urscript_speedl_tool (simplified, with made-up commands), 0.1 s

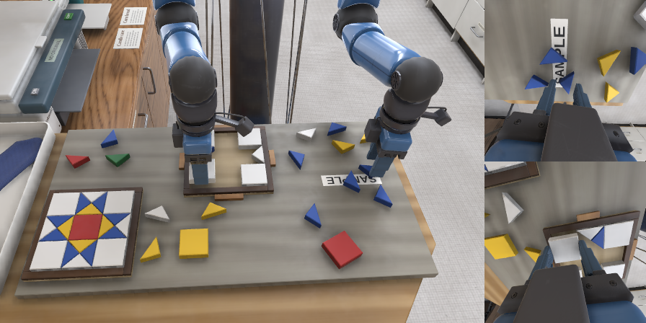R -73 602 475, 0 100 0, -6 0 100, 53. L 299 611 499, 0 100 0, 10 0 100, 37. Base. Camera 669, 2 77 63, 100 -2 0

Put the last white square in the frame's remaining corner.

right: speedl(in_tool([0.009, -0.001, 0.040, 0.00, 0.00, 0.00]), a=5)
right: rq_move(122)
left: speedl(in_tool([0.000, -0.003, 0.049, 0.00, 0.00, 0.00]), a=5)
left: rq_move(156)
set_base([0.000, 0.000, 0.00])
